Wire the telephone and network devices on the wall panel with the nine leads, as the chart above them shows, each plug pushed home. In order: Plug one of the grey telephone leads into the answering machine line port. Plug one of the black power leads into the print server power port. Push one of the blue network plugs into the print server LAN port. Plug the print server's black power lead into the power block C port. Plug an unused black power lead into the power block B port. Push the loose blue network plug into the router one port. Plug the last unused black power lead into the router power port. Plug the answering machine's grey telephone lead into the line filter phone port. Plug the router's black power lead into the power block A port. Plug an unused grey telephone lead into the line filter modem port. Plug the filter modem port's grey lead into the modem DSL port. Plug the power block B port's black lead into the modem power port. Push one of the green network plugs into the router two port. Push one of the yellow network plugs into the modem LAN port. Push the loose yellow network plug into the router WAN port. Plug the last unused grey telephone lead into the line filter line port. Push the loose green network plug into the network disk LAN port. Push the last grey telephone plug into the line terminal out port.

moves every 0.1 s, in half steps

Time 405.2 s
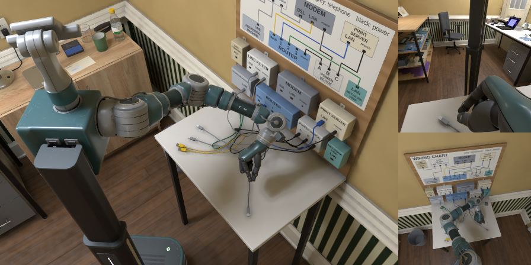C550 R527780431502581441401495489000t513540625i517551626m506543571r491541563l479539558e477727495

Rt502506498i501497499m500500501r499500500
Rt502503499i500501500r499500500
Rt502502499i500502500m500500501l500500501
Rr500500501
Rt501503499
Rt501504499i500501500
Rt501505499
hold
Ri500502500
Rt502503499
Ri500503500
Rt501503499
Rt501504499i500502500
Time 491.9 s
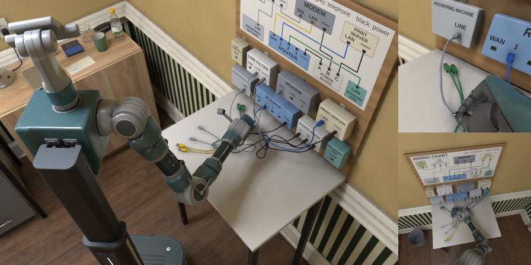C550 R520808515473591532568495573000t515539623i517551624m506544568r491540560l479540555e472765413

R498472510t502518493m500500497r500501497l500501498
R498458514500502500500
R496442522500508500500i503482491m500500497l500501498
R493428528500514500500m500501498r499501498l500501498
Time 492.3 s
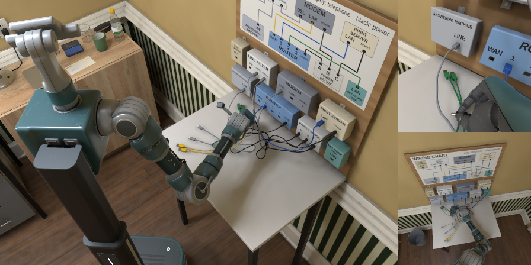C550 R520801519474591532570495571000t515540623i517552625m506544565r491541558l479541553e473765415

R488410530498522499500e492512540
R483398527497530501500
R478394518497536501500i502481491m500501499r500502499
R475396510497540501500
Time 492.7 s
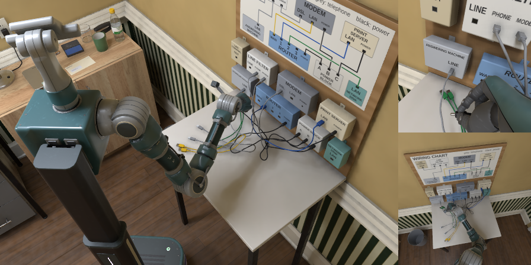C550 R518784524479591535581496559000t515540623i518552625m506545563r490542556l478541551e471768424

R474400503499540502500
R475412501498536504500
R483444499497524501500
Rt503515494
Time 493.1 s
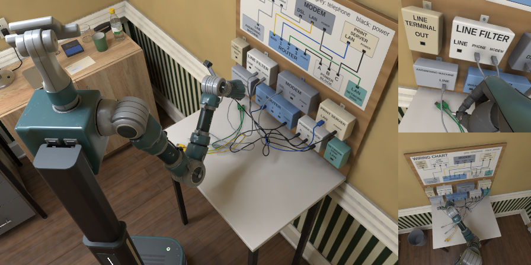C550 R514764525488591539594497535000t514541623i516553625m506546563r490543556l478541551e470768435

hold
hold
hold
hold
